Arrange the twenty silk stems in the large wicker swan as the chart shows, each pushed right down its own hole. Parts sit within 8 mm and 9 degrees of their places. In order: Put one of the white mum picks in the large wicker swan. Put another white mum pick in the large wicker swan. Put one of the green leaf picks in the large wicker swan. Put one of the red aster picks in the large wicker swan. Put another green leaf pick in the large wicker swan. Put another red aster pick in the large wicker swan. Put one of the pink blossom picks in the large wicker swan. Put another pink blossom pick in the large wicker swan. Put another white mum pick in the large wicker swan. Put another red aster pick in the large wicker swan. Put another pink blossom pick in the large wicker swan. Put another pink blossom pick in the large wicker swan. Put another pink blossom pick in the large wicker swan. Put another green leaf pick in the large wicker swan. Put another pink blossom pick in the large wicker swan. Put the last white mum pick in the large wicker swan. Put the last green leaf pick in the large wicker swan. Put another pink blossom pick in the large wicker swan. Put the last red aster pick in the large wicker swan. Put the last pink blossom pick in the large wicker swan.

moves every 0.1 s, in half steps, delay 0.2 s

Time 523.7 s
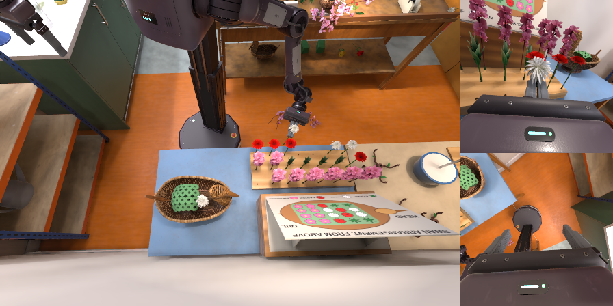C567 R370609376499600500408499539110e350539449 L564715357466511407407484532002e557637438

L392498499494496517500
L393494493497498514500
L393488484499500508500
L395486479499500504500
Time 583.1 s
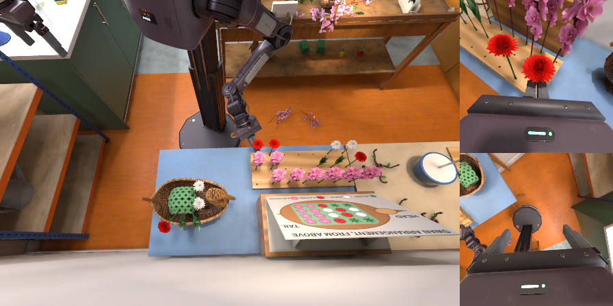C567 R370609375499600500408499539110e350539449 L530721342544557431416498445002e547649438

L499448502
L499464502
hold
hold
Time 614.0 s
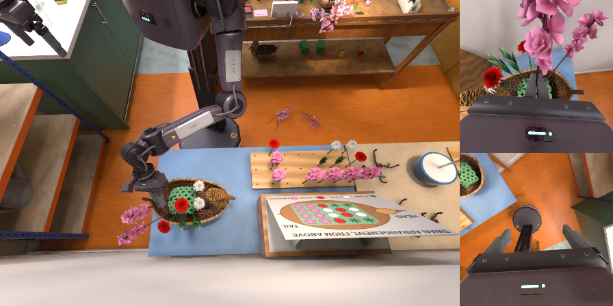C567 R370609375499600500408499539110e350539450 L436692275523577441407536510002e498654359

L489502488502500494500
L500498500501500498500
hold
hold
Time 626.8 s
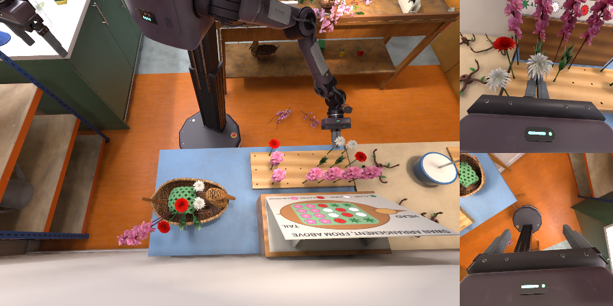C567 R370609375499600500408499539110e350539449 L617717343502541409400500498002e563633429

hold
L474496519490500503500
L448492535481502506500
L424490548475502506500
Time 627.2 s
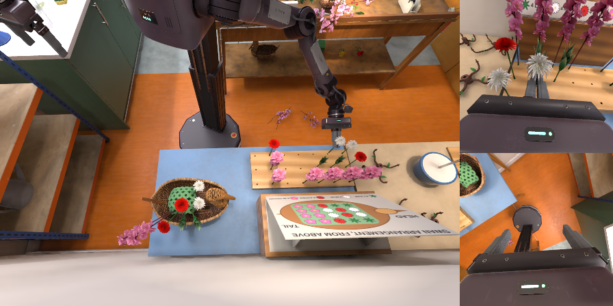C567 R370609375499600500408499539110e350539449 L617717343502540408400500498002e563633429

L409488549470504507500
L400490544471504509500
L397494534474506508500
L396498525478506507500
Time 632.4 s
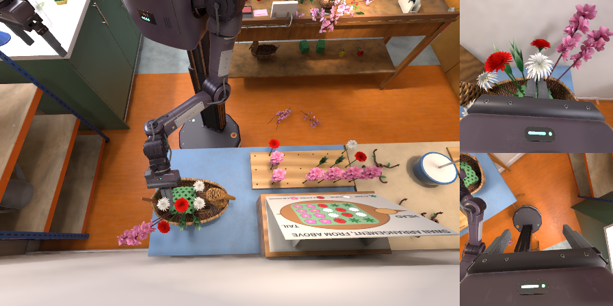C567 R370609376500600500408500539110e350539450 L444698277515558420402521497002e487670387

L506510502
hold
L502500501
hold
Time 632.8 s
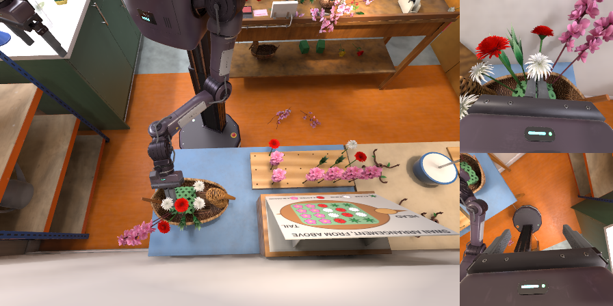C567 R370609376500600500408500539110e350539449 L445703278515558420402521497002e488670389

L502500501500500500514
L502498501500500500513
hold
hold
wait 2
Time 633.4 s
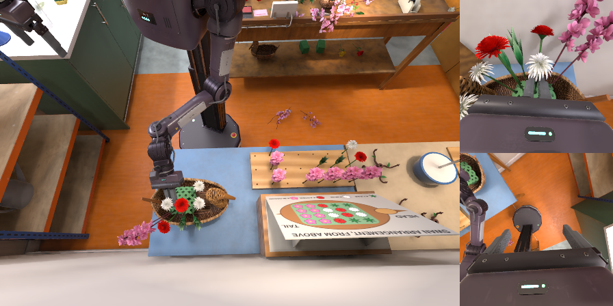C567 R370609375500600500408499539110e350539449 L445703278515558420402521497015e488670389

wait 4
L504500499
L505500498
hold
hold
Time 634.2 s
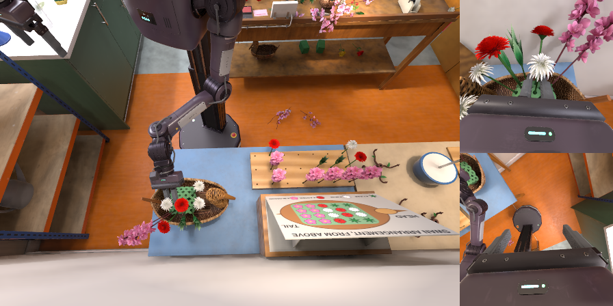C567 R370609375500600500408500539110e350539450 L446703277515558420402521497015e488670389

hold
L497480527
L495466551e514506515
L506468563499502504500
L522480565495502507509
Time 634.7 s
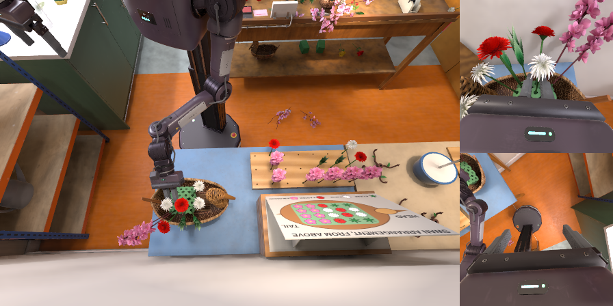C567 R370609375500600500408499539110e350539450 L445702279515558420402521497015e488671390

L543496572492500512500
L564508577490500518500
L578514576490500518500
L585514572488496517500e607484577
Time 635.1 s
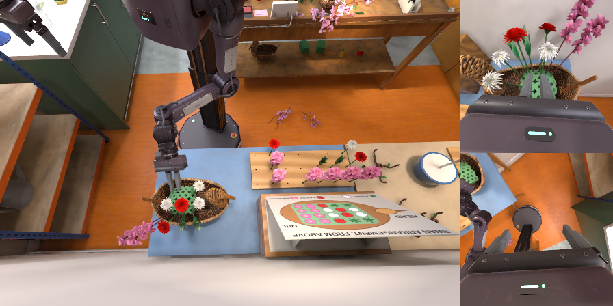C567 R369609376500600500408500539110e350539450 L449697294511556418401516498015e498674400

L590514565488492515500
L596514559492488512500
L600518554493482508500
L601522552494478504500
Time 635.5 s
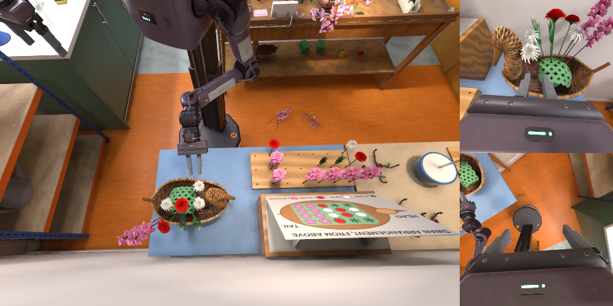C567 R370609376500600500408500539110e350539449 L467700309506550414400502494024e521671418

L601528552497476501500
L601532550499476497500
L601536552499476497500
L598538553499476497500e519476532
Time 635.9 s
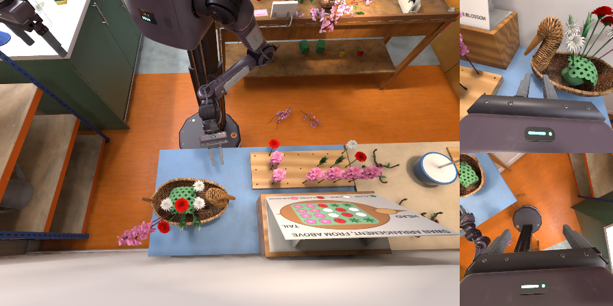C567 R370609375500600500408499539110e350539449 L489705321517547414402498479024e533663431

L597538555497476497500e518476527
L597536557497478497500
L597532557496480499500
L594530558496482499500
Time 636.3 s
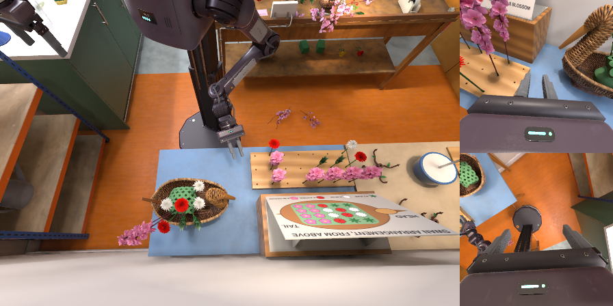C567 R370609375500600500408499539110e350539449 L511714332533546417407499462024e538657438

L592526557498484499500
L585522553497486501500
L566516542496488501500
L545510530498492499500e508488507
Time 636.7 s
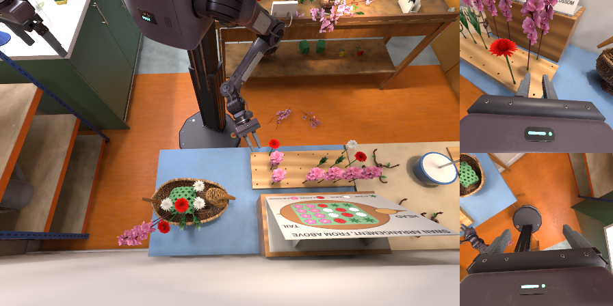C567 R370609375499600500408499539110e350539449 L532721344544544422413499450024e542650445

L522504516
L506500506500498500500
hold
hold
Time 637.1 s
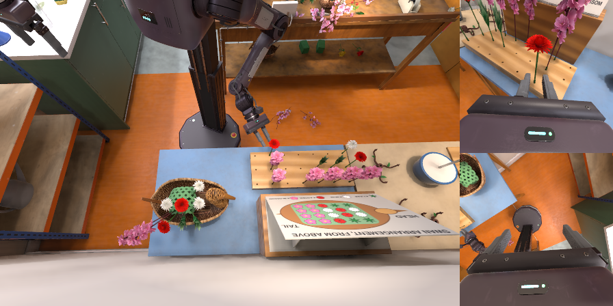C567 R370609375499600500408499539110e351539449 L542723351549542424416498445024e544646448

hold
hold
hold
L497500501
hold
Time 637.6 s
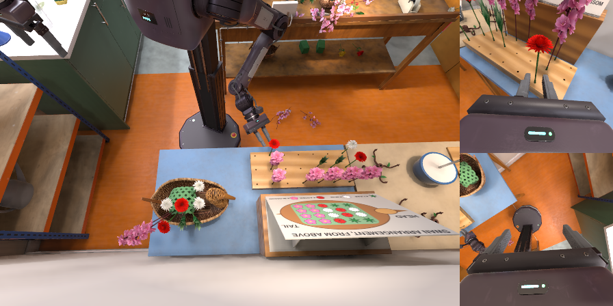C567 R370609375499600500408499539110e351539449 L542723351549542424417498445024e544646448

hold
hold
L514510484
L526520462500502500500
L528522457
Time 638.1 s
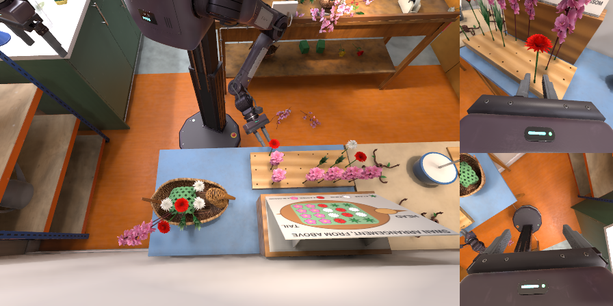C567 R370609375499600500408499539110e351539449 L542723351549542424417498445024e544647448

L524518466
L514510484
hold
hold
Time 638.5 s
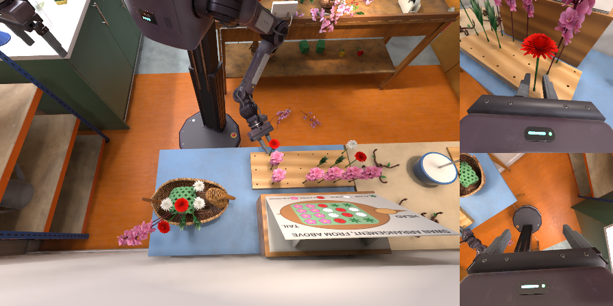C567 R370609375499600500408499539110e350539449 L548728342549542424416498445024e544650442

L499498504498500499476
hold
L500500500500500500500
L500498500
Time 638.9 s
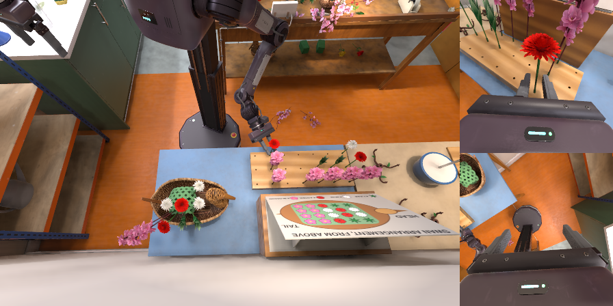C567 R370609376499600500408499539110e350539449 L548728342549542423416498445024e544650442

hold
hold
L499496502
L499484502
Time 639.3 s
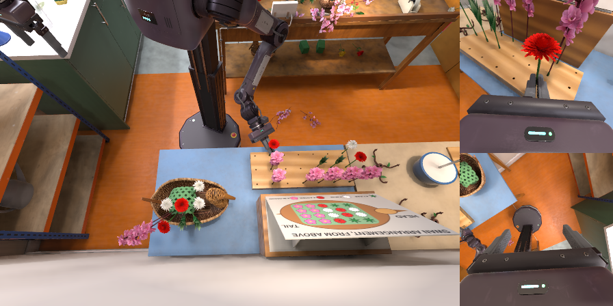C567 R370609375499600500408499539110e350539449 L548728342549542424416498445003e544650442

L499468502
L499452502
L499448504e523470506
L499466504
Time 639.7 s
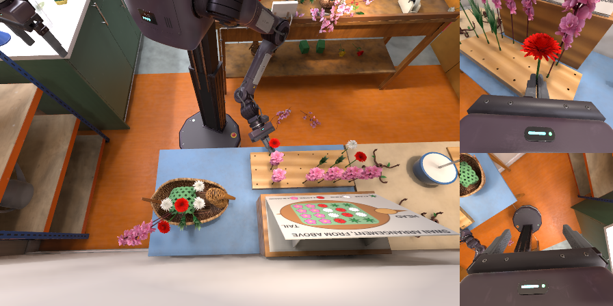C567 R370609375499600500408499539110e351539449 L548725342549542424416498445002e545648443

L499488502
hold
hold
L475490491497506501500
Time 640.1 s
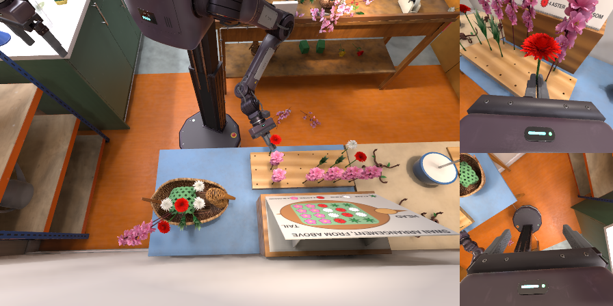C567 R370609375499600500408499539110e350539449 L548718342549542423416498445002e549644444

L448482480496514501500
L423474471494518500500
L410470467491522501500
L403468462491522501500
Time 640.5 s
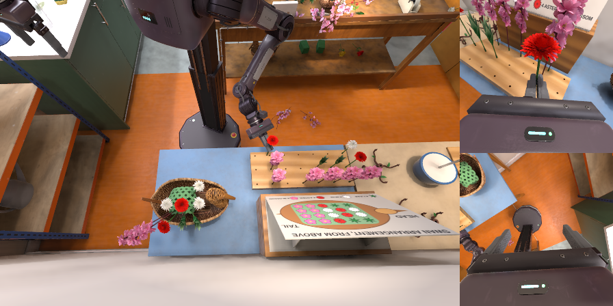C567 R370609375499600500408499539110e350539449 L542716339545541421414497450002e548645443

L403468462493522502500
L405468463493522502500e491526471
L405468463494520500500e487528470
L406468461494518500500e476534471
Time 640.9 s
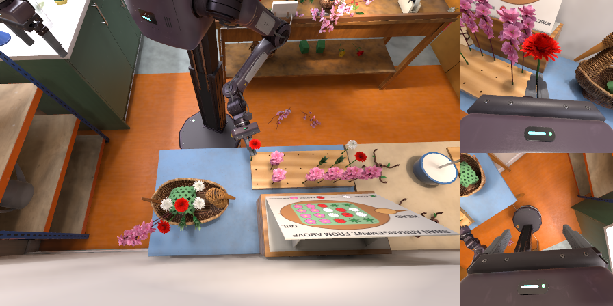C567 R370609375499600500408499539110e350539449 L522709331531537412407494464002e546650440

L407468462493516502500e470536471
L407468463494516500500e466538469
L405470463496514501500e461538467
L406470461497512503500
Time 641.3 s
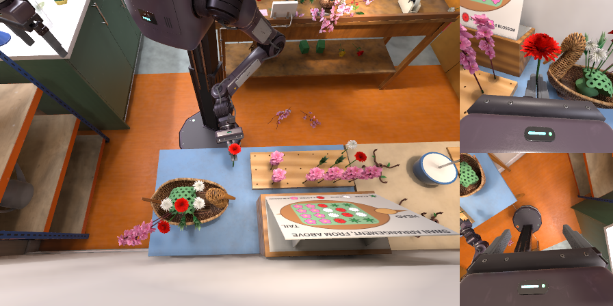C567 R370609375499600500408499539110e350539449 L501703322519532407403492478002e541657433

L407468462497512501500
L409470462497512501500
L410470460497512501500
L416472460497510501500
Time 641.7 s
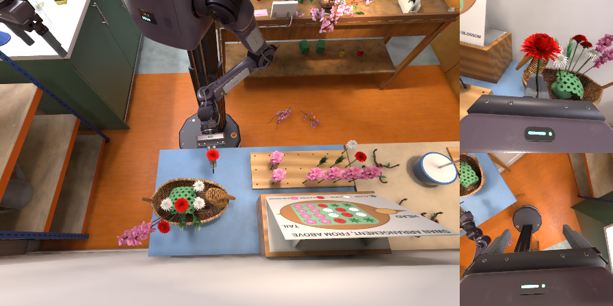C567 R370609375499600500408499539110e350539449 L480696313510530405401491487002e531665426

L424474463497510501500
L443480470497508501500
L462486481499506502500
L482492492
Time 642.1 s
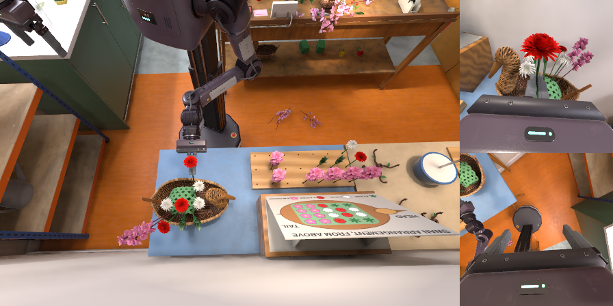C567 R370609375499600500408499539110e350539449 L462690304502528404401490495002e519671418

hold
hold
hold
hold
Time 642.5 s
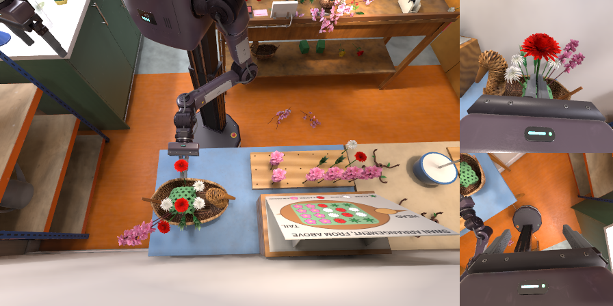C567 R370609375499600500408499539110e350539449 L456689301499528404401489498002e515672415

hold
L502500501
L504500499
hold
hold
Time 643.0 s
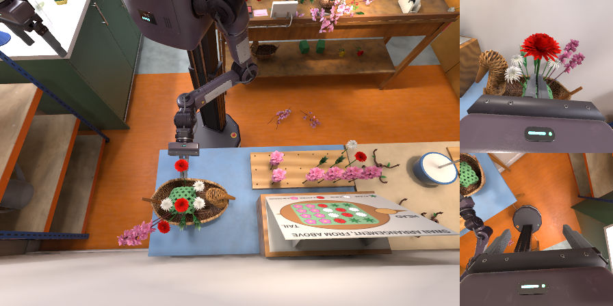C567 R370609375500600500408499539110e350539449 L456689301499528404401489498002e515672415

L501498503
hold
L501502492
L500506470
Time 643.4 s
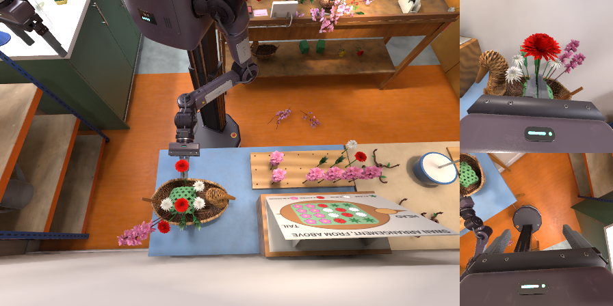C567 R370609375499600500408499539110e350539449 L457689301499528404401489498002e516672415

L500510458e489502464
L500510462
L501510473
L501512485
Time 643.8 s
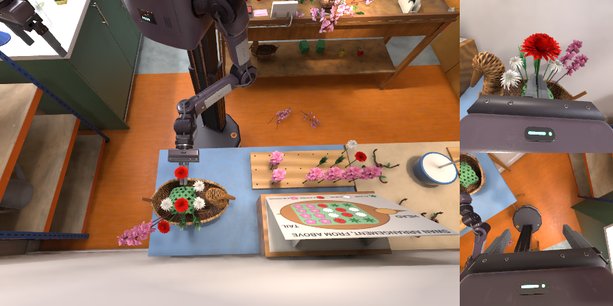C567 R370609375499600500408499539110e350539449 L456690294499527404401489498002e514673411

L500520494
L499530497
L497536497
L498538495
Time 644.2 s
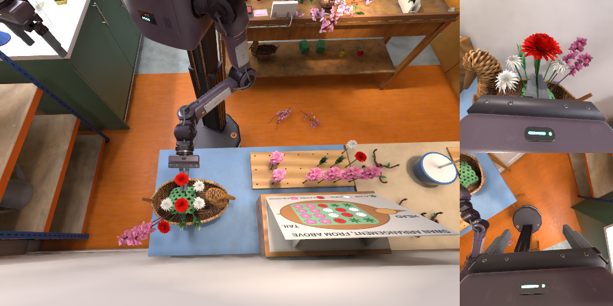C567 R370609376499600500408499539110e350539449 L456695290499528404401489498002e513673408

L498528495
L501512498
hold
hold
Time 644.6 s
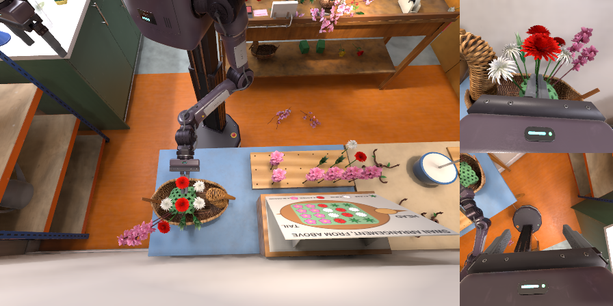C567 R370609375500600500408499539110e350539449 L455702289499528404401489498002e511673407

L502498501498500499514
L502498501498500499513
hold
L502498501
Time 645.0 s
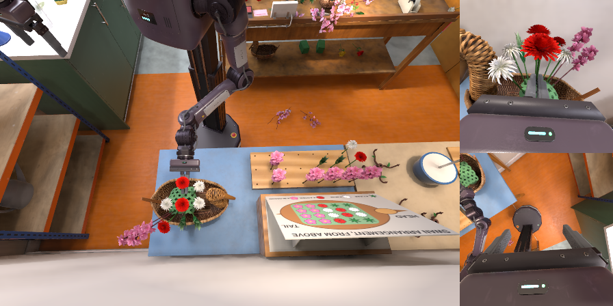C567 R370609376499600500408499539110e350539449 L455701289499527404401489498002e511673407

hold
L502498501500500500500
L501498503
hold
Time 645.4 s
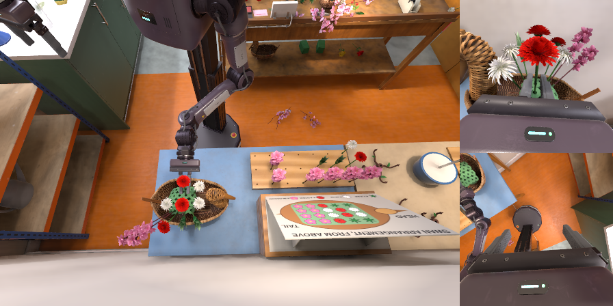C567 R370609375500600500408499539110e350539449 L455701289499527404401489498015e511673407

hold
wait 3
L502492530
L503484558
L514484568503496499500
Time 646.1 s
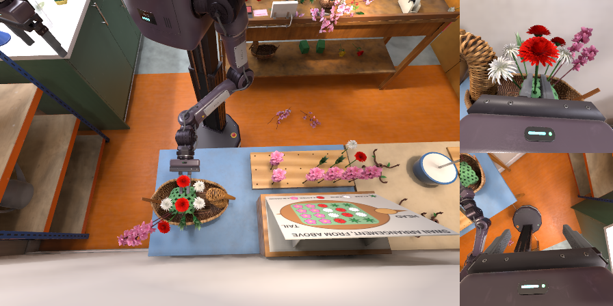C567 R370609375499600500408499539110e350539449 L455701289499527404401490498015e511673407

L533490564505492498509e524494536
L562502560511488498500
L590512552516482497500
L604520542518478498500
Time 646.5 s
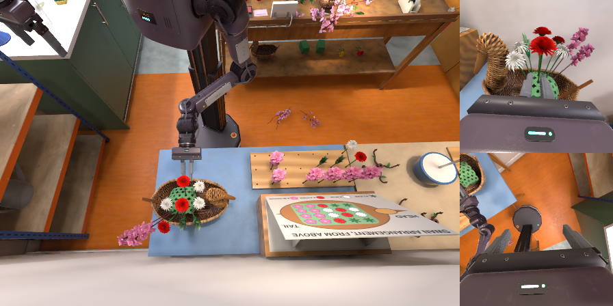C567 R370609376500600500408500539110e350539449 L459699303502530405401490495015e515672416

L608524537520478496500
L609526534521478495500
L610526532521476495500
L610526532520478496500
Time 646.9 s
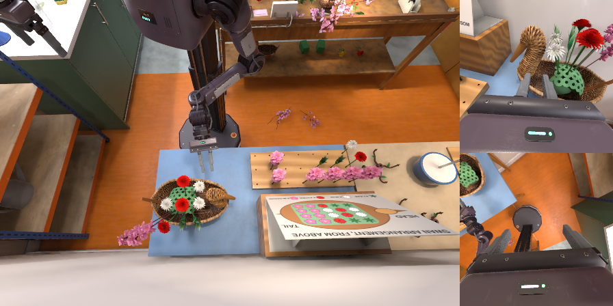C567 R370609375500600500408499539110e350539449 L480703312516542411402494479024e523669425

L608526531518480498500e538478518
L608524531513484498500
L607524533511488498500
L605524534507492498500
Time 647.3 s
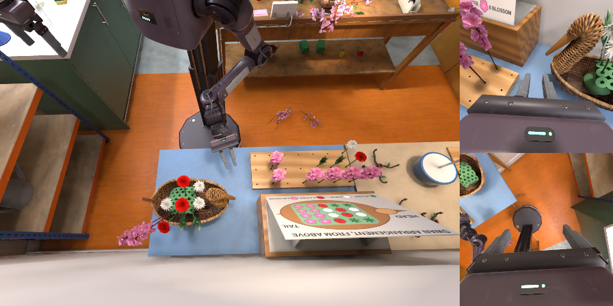C567 R370609375500600500408500539110e350539449 L503709319531554422407502464024e531664431

L600524535
L596520535500498500500
L589516531500498500500
L570510524
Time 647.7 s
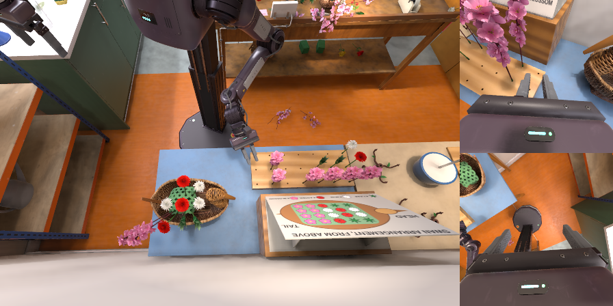C567 R370609375499600500408499539110e350539449 L526714326537558427409505458024e543653438

L547506516e523470508
L523502508
L507500505
hold
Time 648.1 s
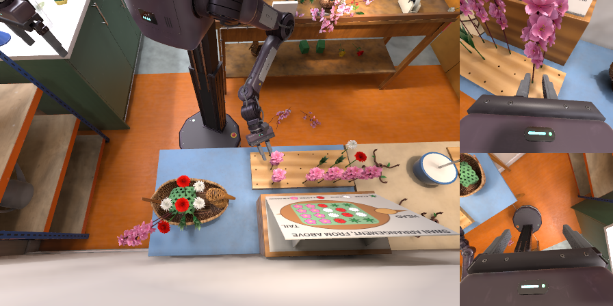C567 R370609375499600500408499539110e350539449 L542717331537558427410505458024e550644443

hold
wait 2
L499498504
L497498503
hold
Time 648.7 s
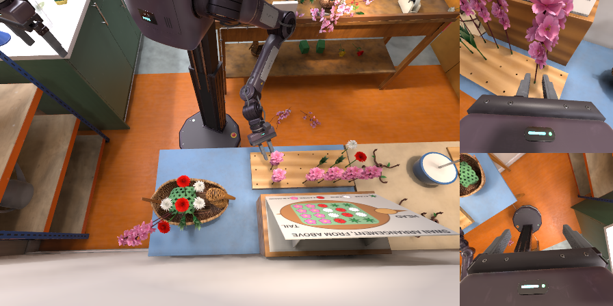C567 R370609375499600500408499539110e350539449 L543717331537558427410505457024e550643443

hold
hold
L510514482
L522530461
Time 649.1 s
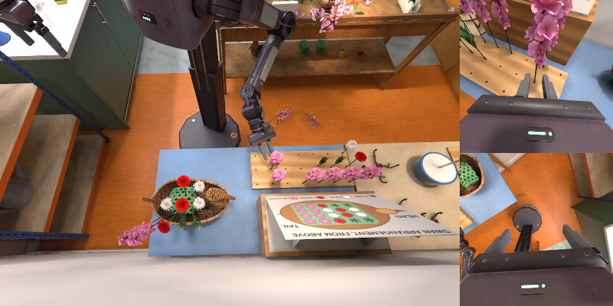C567 R370609375499600500408499539110e350539449 L543717332537558427410505457024e550643443

L523532457
L517524468
L510512484
L503502499
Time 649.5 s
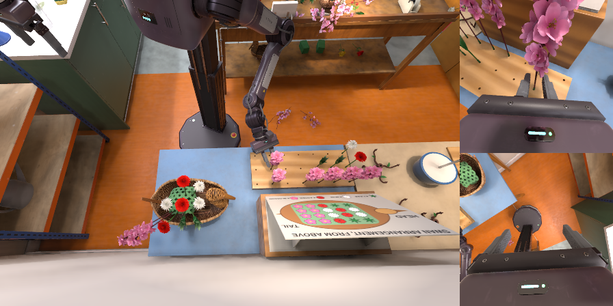C567 R370609375499600500408499539110e350539449 L547723324537558427410505457024e549647438

hold
L499498504501500498476
hold
hold
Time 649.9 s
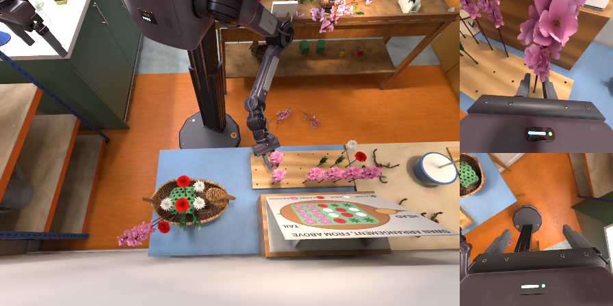C567 R370609375499600500408499539110e350539449 L547724323537558427410505457024e549649436

hold
hold
hold
hold
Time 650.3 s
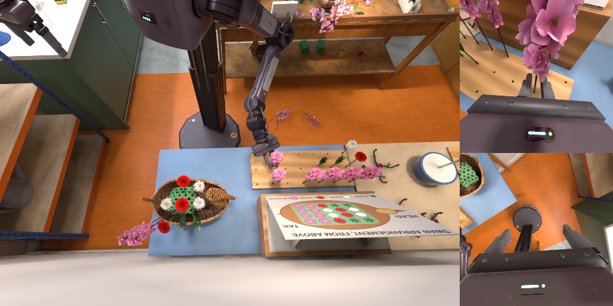C567 R370609375499600500408499539110e350539449 L547724322538558428410506457010e549649436

hold
L499496504
L499482504
L499466504
L499452504
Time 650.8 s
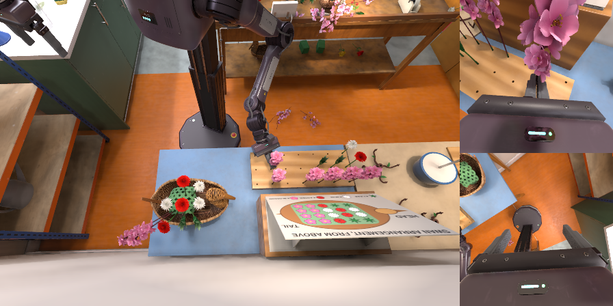C567 R370609375499600500408499539110e350539449 L547724322538558428410506457002e549649436

L499448504e516476508
L499464502
hold
hold
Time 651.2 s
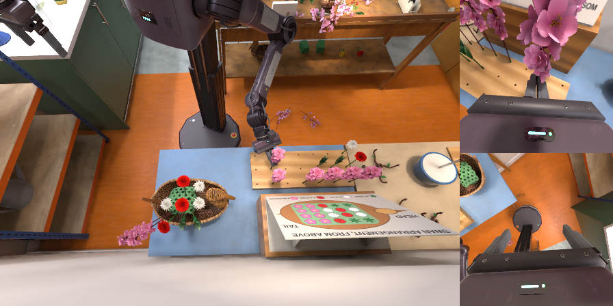C567 R370609375499600500408499539110e350539449 L547715323538558428410506457002e551645438

hold
L470490494504506499500
L441482488507512498500
L417472482510518497500
